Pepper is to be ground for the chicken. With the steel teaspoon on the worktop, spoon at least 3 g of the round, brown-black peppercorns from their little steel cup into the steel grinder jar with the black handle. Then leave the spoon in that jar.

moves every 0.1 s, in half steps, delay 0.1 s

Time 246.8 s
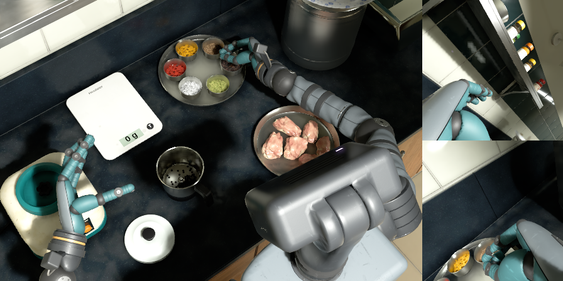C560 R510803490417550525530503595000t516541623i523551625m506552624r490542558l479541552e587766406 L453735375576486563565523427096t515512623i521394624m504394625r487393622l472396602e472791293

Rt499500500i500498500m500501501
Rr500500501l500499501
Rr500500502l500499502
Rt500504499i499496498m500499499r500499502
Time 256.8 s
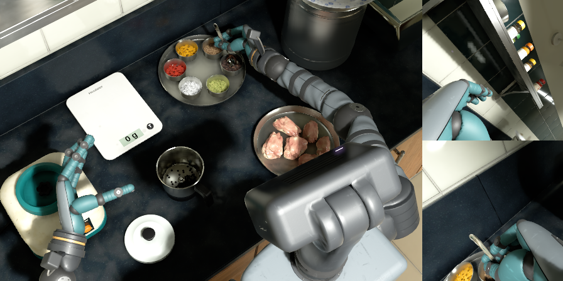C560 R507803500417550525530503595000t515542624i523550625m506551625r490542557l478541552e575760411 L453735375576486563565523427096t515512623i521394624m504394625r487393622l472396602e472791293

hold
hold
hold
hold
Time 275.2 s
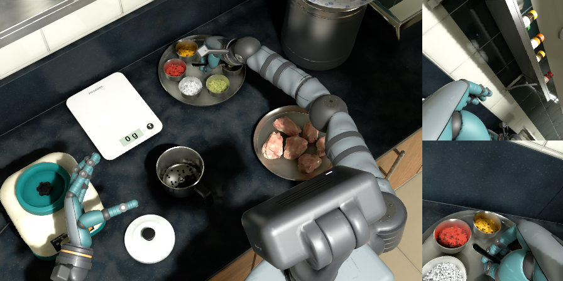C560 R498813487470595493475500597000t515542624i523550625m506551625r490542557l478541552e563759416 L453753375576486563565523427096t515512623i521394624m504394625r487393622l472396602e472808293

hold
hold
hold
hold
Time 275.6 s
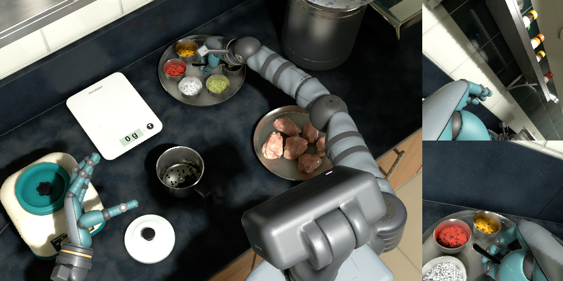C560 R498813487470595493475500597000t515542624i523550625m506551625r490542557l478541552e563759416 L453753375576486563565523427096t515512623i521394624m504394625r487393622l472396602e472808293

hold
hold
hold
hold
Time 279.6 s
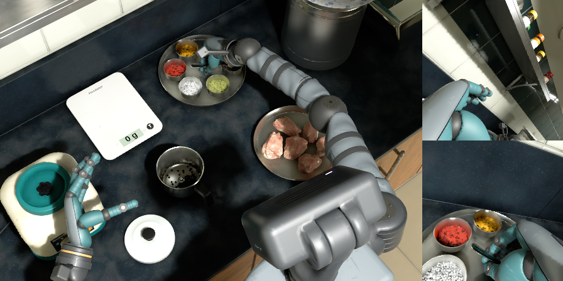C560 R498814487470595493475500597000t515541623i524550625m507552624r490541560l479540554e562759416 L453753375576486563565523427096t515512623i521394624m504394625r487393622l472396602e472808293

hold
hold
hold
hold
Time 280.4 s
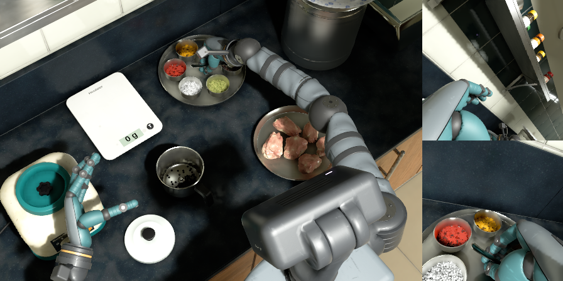C560 R498814487470595493475500597000t515541623i524550625m507552624r490541560l479540554e562759416 L453753375576486563565523427096t515512623i521394624m504394625r487393622l472396602e472808293

hold
hold
hold
hold
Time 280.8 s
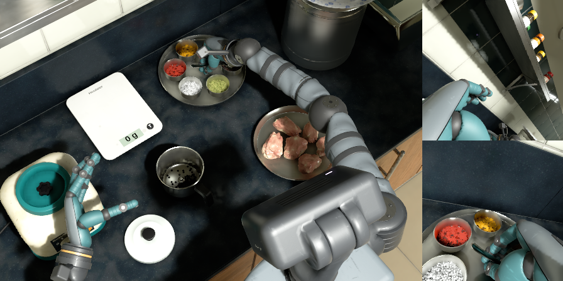C560 R498814487470595493475500597000t515541623i524550625m507552624r490541560l479540554e562759416 L453753375576486563565523427096t515512623i521394624m504394625r487393622l472396602e472808293

hold
hold
hold
hold
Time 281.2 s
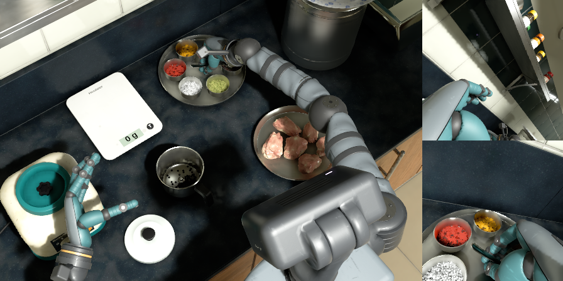C560 R498814487470595493475500597000t515541623i524550625m507552624r490541560l479540554e562759416 L453753375576486563565523427096t515512623i521394624m504394625r487393622l472396602e472808293

Rt501500500i499500500m500501500r500500501l500500501
Rt500496501i500505501m500504501r500499503l500499502
Rt500492501i501510501m500508501r500499505l501498503
Rt500492501i500509500m500508501r500499505l501498503
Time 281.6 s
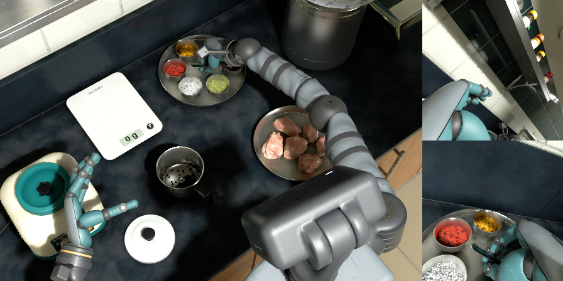C560 R498814487470595493475500597006t515536624i524556626m507557625r491540564l479539557e562759416 L453753375576486563565523427096t515512623i521394624m504394625r487393622l472396602e472808293

Rr500500502l500500502
Rr500500501l500500501
Ri500501500l500501501
hold
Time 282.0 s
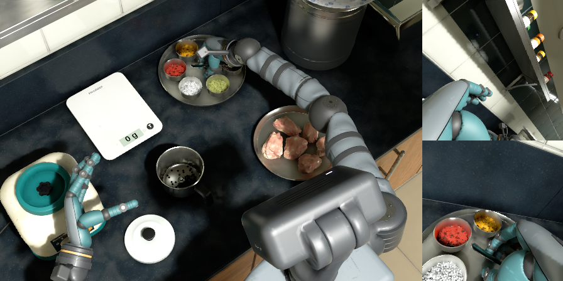C560 R498814487470595493475500597013t515533625i524560625m507561626r491540566l479539559e562759416 L453753375576486563565523427096t515512623i521394624m504394625r487393622l472396602e472808293

R502496496t500498500i500503500m500502500
R502494496l500500501
Rt500498500
R503496495
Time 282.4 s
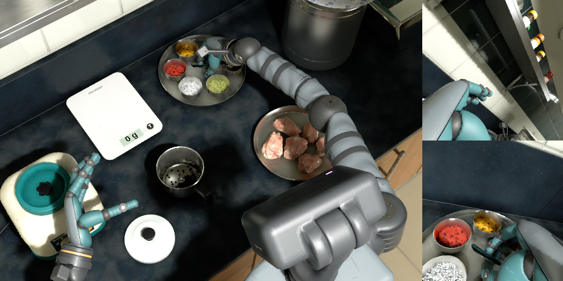C560 R498814487470595493475500597017t515531625i524563625m507563626r491540566l479539560e562759416 L453753375576486563565523427096t515512623i521394624m504394625r487393622l472396602e472808293

hold
hold
hold
hold
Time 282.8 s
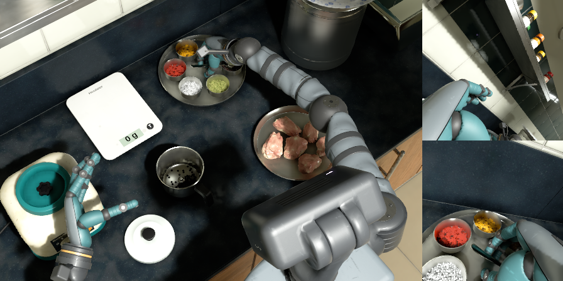C560 R498814487470595493475500597018t515531625i524563625m507563626r491540566l479539560e563759416 L453753375576486563565523427096t515512623i521394624m504394625r487393622l472396602e472808293

hold
hold
hold
hold
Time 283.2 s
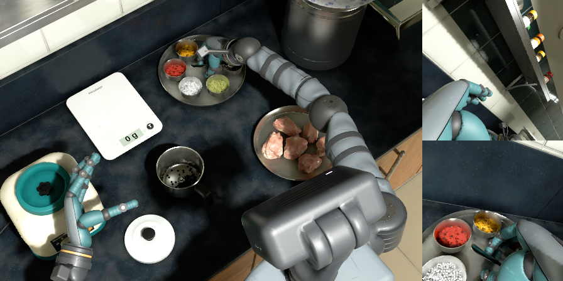C560 R498814487470595493475500597018t515531625i524563625m507563626r491540566l479539560e563759416 L453753375576486563565523427096t515512623i521394624m504394625r487393622l472396602e472808293

hold
hold
hold
hold
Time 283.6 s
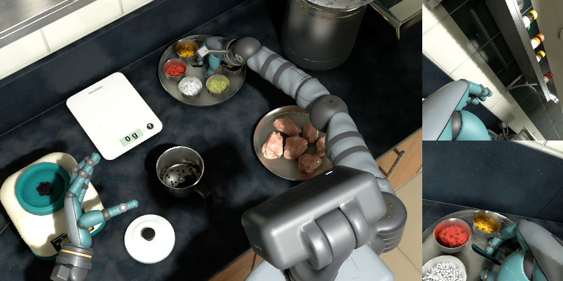C560 R498814487470595493475500597018t515531625i524563625m507563626r491540566l479539560e563759416 L453753375576486563565523427096t515512623i521394624m504394625r487393622l472396602e472808293

hold
hold
hold
hold
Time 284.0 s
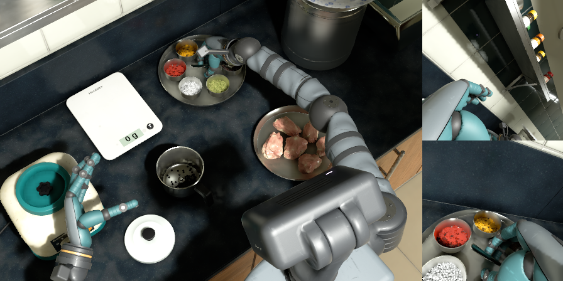C560 R498814487470595493475500597018t515531625i524563625m507563626r491540566l479539560e563759416 L453753375576486563565523427096t515512623i521394624m504394625r487393622l472396602e472808293

hold
hold
hold
hold
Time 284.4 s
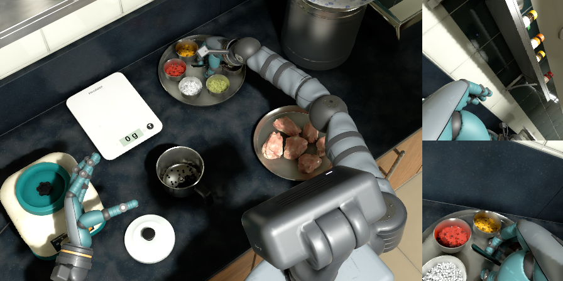C560 R498814487470595493475500597018t515531625i524563625m507563626r491540566l479539560e563759416 L453753375576486563565523427096t515512623i521394624m504394625r487393622l472396602e472808293

hold
hold
hold
hold
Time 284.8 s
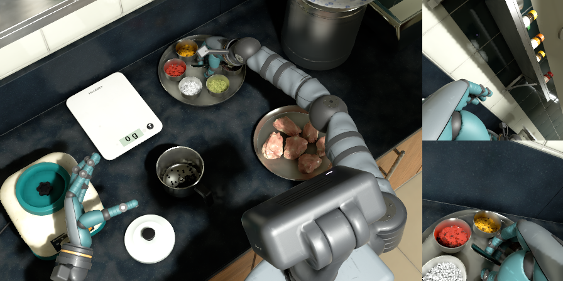C560 R498814487470595493475500597018t515531625i524563625m507563626r491540566l479539560e563759416 L453753375576486563565523427096t515512623i521394624m504394625r487393622l472396602e472808293

hold
hold
hold
hold
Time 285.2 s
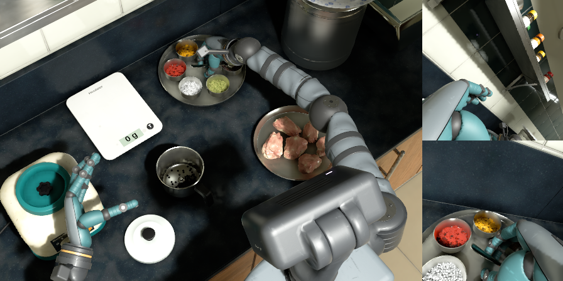C560 R498814487470595493475500597018t515531625i524563625m507563626r491540566l479539560e563759416 L453753375576486563565523427096t515512623i521394624m504394625r487393622l472396602e472808293

hold
hold
hold
R502494496500500496500
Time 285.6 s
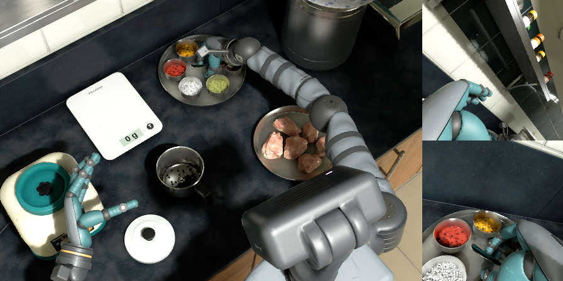C560 R498814487470595492475500597018t515531625i524563625m507563626r491540566l479539560e563759416 L453753375576486563565523427096t515512623i521394624m504394625r487393622l472396602e472808293

R504490497500502491500
R505488496501504489500
R507488495502504488500
R513488498501504485500
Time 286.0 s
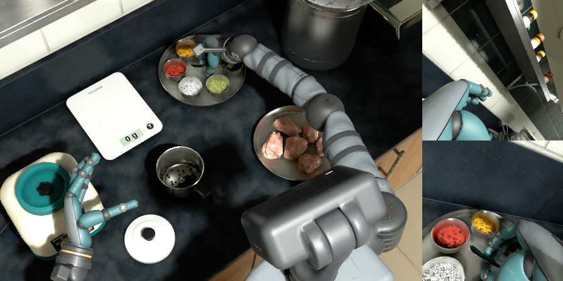C560 R499811487479598494478501597018t515531625i524563625m507563626r491540566l479539560e560757416 L453753375576486563565523427096t515512623i521394624m504394625r487393622l472396602e472808293

R516490499501504485500
R516492499501504485500
R518492500500504487500
R514494499501504489500
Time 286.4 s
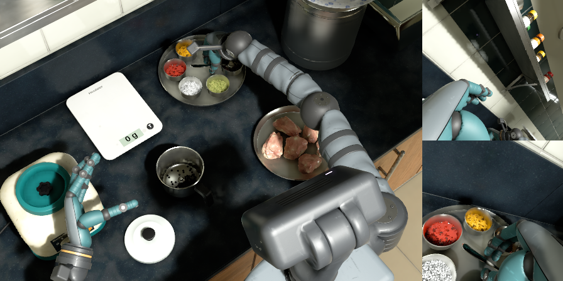C560 R502810488488599495481503598018t515531625i524563625m507563626r491540566l479539560e556755415 L453753375576486563565523427096t515512623i521394624m504394625r487393622l472396602e472808293

R513496498502502492500
hold
hold
hold
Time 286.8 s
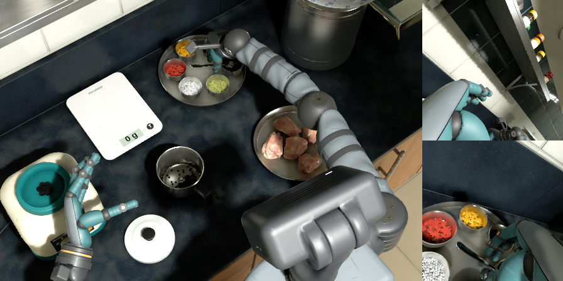C560 R503810489492600495482503598018t515531625i524563625m507563626r491540566l479539560e556754415 L453753375576486563565523427096t515512623i521394624m504394625r487393622l472396602e472808293

hold
hold
hold
hold
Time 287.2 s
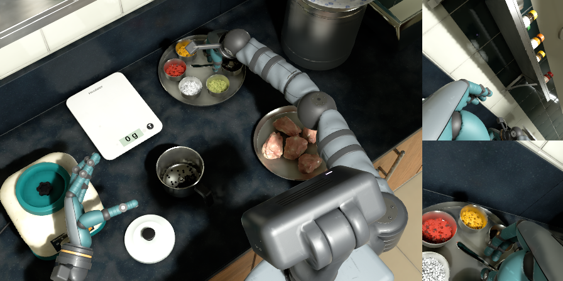C560 R503810489492600495482503598018t515531625i524563625m507563626r491540566l479539560e556754415 L453753375576486563565523427096t515512623i521394624m504394625r487393622l472396602e472808293

hold
hold
hold
hold
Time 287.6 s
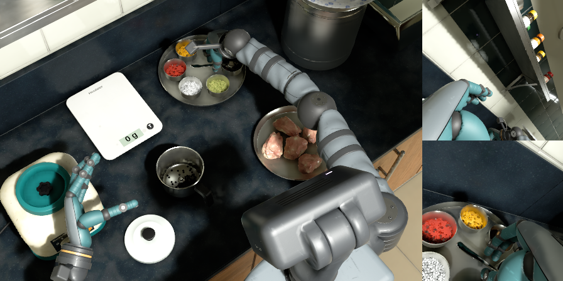C560 R503810489492600495482503598018t515531625i524563625m507563626r491540566l479539560e556754415 L453753375576486563565523427096t515512623i521394624m504394625r487393622l472396602e472808293

hold
hold
hold
hold
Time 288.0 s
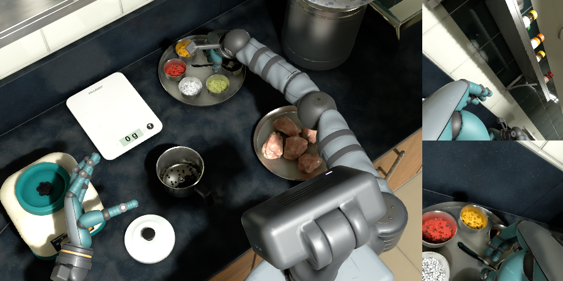C560 R503810489492600495482503598018t515531625i524563625m507563626r491540566l479539560e556754415 L453753375576486563565523427096t515512623i521394624m504394625r487393622l472396602e472808293

hold
hold
hold
hold
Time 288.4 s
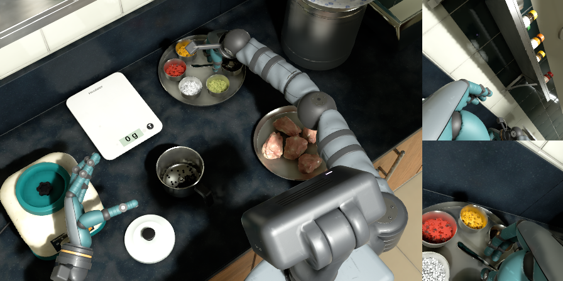C560 R503810489492600495482503598018t515531625i524563625m507563626r491540566l479539560e556754415 L453753375576486563565523427096t515512623i521394624m504394625r487393622l472396602e472808293

hold
hold
hold
hold
